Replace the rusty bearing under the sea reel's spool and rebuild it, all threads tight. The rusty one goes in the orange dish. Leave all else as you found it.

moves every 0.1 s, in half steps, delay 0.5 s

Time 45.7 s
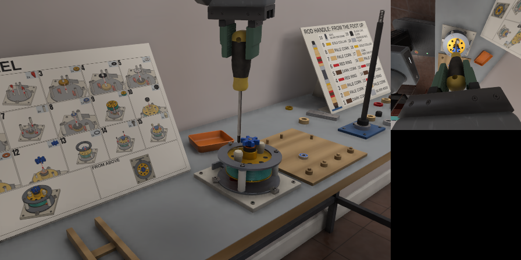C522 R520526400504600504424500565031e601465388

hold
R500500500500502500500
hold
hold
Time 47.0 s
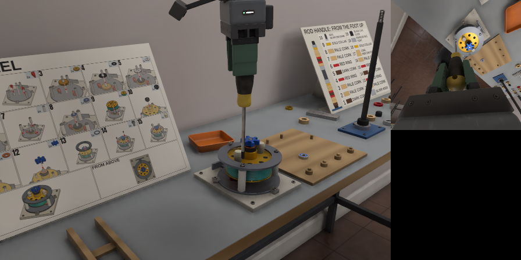C522 R520533398505600501492500600031e599466388

R500506496500450500500
R500506494500400500500
R503506493500382500500
R507506494500382500500
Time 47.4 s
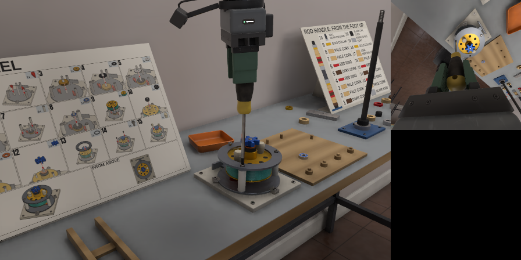C522 R520535398505600500492500600031e599466388

R508504497500382500500
R508504497500380500500
R507504499500380500500
R508504501500380500500
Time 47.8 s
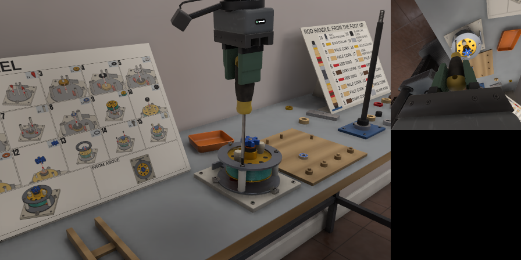C522 R520535397505600503447500585031e600466387

R507504503500380500500
R507504505500380500500
R506502507502382501500
R503502508502382501500
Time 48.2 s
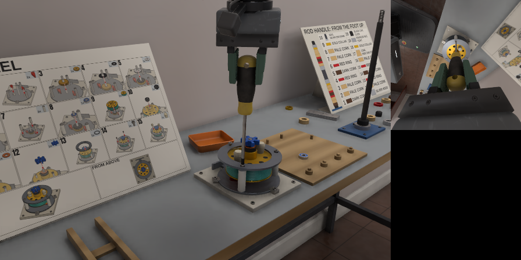C522 R522535396500600505400500501031e603464386

R502502510500380500500
R501502509502380501500
R499502508501380503500
R497502507502382501500
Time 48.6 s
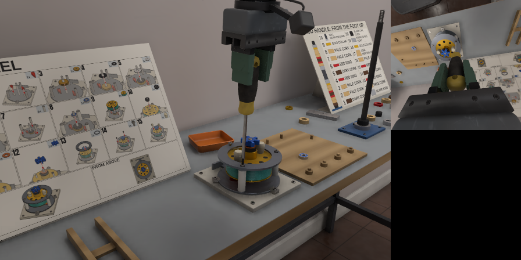C522 R524535397496600503437500422031e607462387

R494502508500382500500
R492502508499380502500
R493502506499380502500
R492502503501382503500
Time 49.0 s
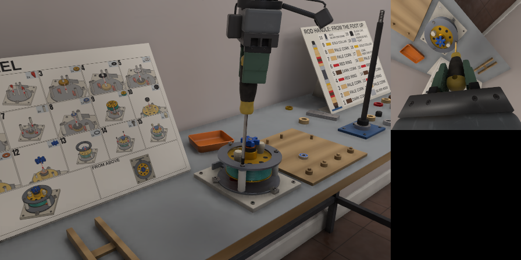C522 R524535399495600499521500402031e607462388

R491502501501382503500
R492502499500388500500
R494504500500430500500
hold
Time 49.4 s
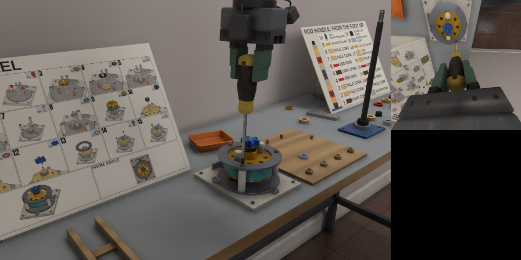C522 R523535400498600495590500456031e605463389

R500504500499496502500
hold
hold
R500496500500506500500
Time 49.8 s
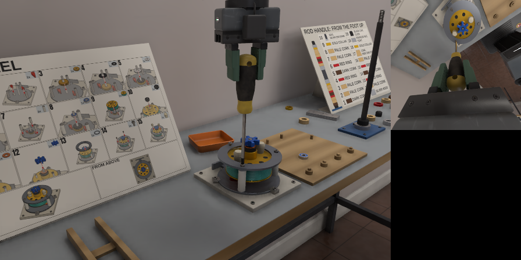C522 R521535400502600495597500525031e602465390

R502490501500520500500
R504488502499558502500
R508492501500596500500
R509496499498614499500
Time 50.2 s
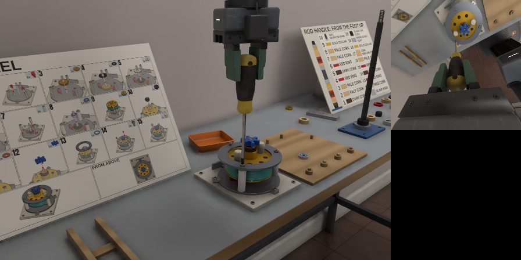C522 R521535400502600495596500529031e602465390

R508500497498616499500
R507500494500616500500
R505498493500616500500
R505498493500616500500
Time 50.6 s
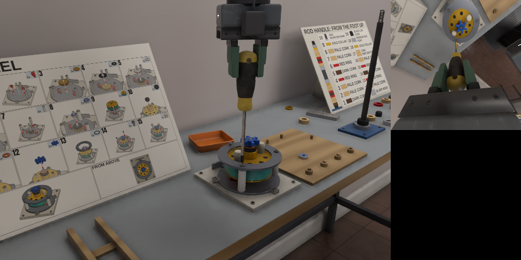C522 R522533400499600495600500499031e603464389

R503500493498616499500
R502500490498618499500
R499500491498618499500
R497500492500616500500
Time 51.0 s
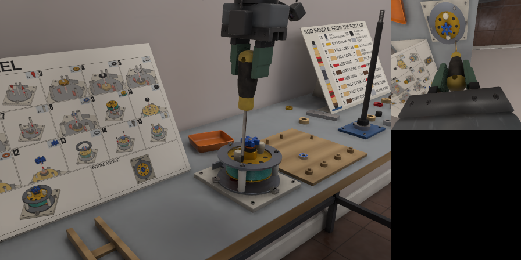C522 R524533399495600498554501416031e607462388

R494500493500616500500
R493500495500618500500
R493500497498618499500
R493500497498618499500
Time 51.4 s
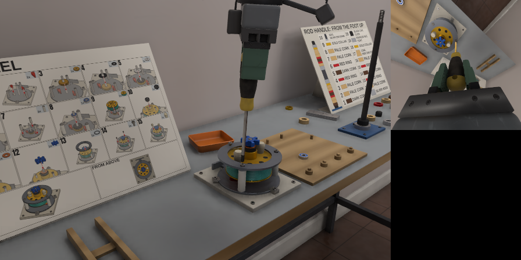C522 R524533397495600502469500405031e608462387

R492500499500618500500
R493500501500616500500
R492500503500616500500
R493498506500618500500
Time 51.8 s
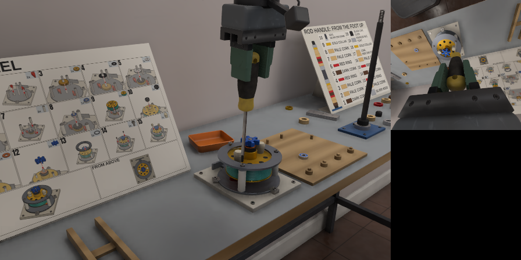C522 R523533396499600505407500464031e605463386

R493500506500618500500
R497500507500616500500
R497502507500608500500
R498506506500568500500
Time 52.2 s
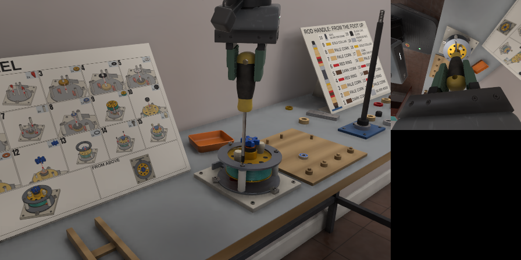C522 R521533396503600504413501549031e602465387

R500510500500516500500
R502508496500454500500
R503504493500406500500
R505502493500386500500
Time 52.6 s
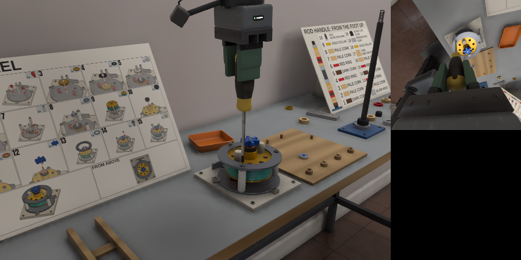C522 R520534398505600501471500596031e600466388

R507502494500382500500
R507502494500380500500
R508502497500382500500
R509502499500382500500
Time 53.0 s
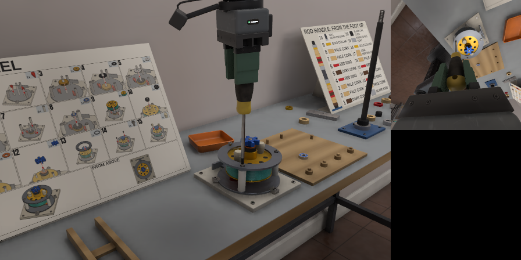C522 R520535397505600502457500590031e599466388

R508502501500382500500
R507502503500382500500
R507502505502382501500
R507502505502382501500
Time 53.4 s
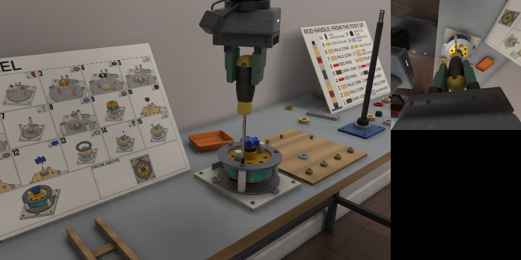C522 R522535396501600505402500522031e603464386

R504502506502382501500
R502502510500382500500
R501502509500380500500
R499502508502380501500
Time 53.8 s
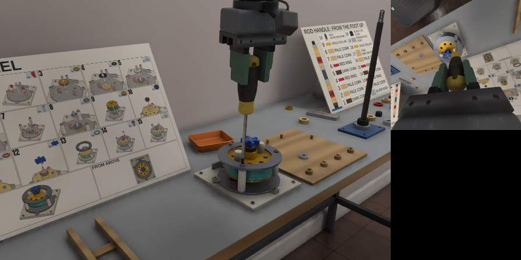C522 R523535396497600504422500438031e606462387

R497502507502382501500
R494502508500382500500
R494502508500382500500
R493502506502382501500
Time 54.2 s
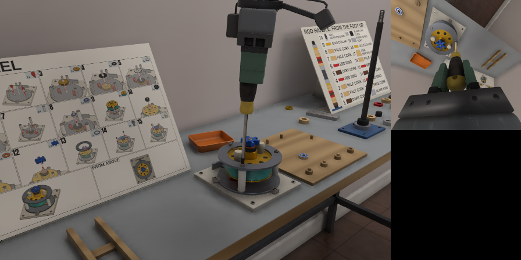C522 R524535398495600500500500400031e608462388

R492502503501382503500
R490502502502382501500
R491502501500390500500
R494502500500432500500
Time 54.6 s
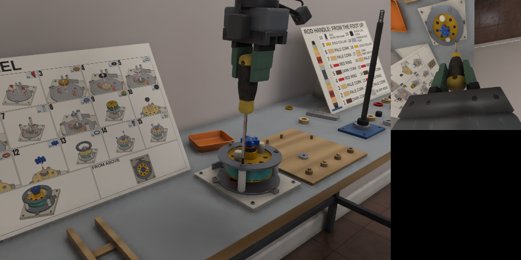C522 R523535400497600496578500437031e606463389

R498502499499476502500
hold
R500504500500500500500
hold
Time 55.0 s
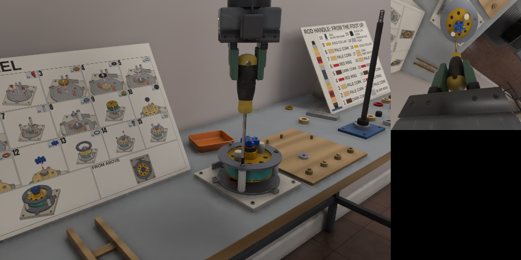C522 R522535400501600495600500509031e603464390

R500502500500502500500
R500496500500506500500
R502490501500520500500
R504488500500558500500
R509492499500596500500
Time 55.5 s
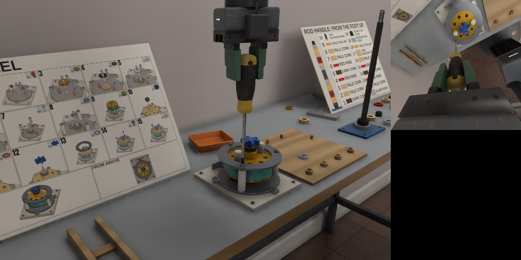C522 R521535400502600495595500530031e602465390

R509496499500614500500
R508498497500616500500
R507500494500616500500
R505500493500618500500
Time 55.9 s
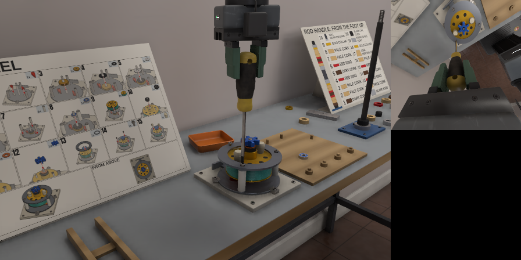C522 R522533400500600495600500509031e603464389

R503500493498618499500
R503500493498616499500
R501498492500616500500
R499498491500616500500
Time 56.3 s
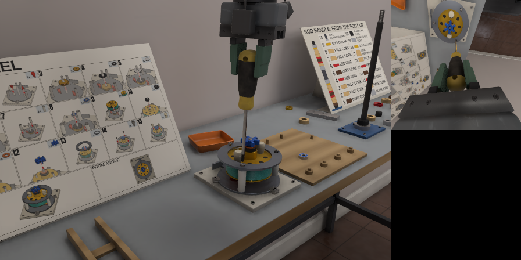C522 R523533400496600496579501438031e606463389

R497500492498618499500
R494500493500618500500
R493500495500616500500
R493500495499616502500
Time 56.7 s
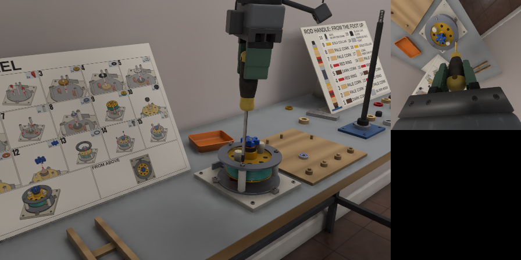C522 R524533398495600500502500400031e608462388

R493500497500618500500
R492500499500618500500
R491500501500618500500
R492500503497618501500
